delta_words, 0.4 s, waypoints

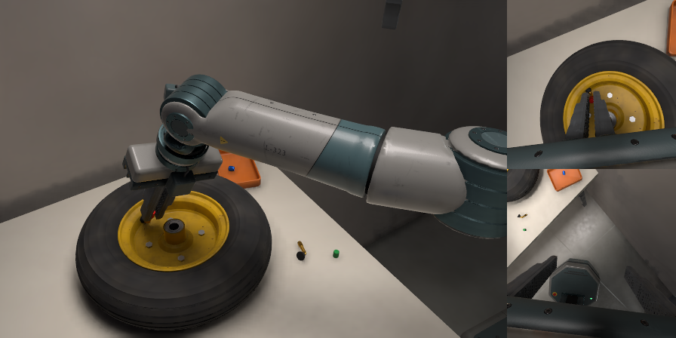R 250 323 838, 0 100 0, 30 0 95, 128. L -160 566 569, -36 91 23, 86 22 47, 9. Camera 654, 1 64 77, 100 -1 0

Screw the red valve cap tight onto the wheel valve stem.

R right 0 tipaway 0 L left 1 up 1 near 2 tipnear 23 cw 57 tipleft 14 close 3
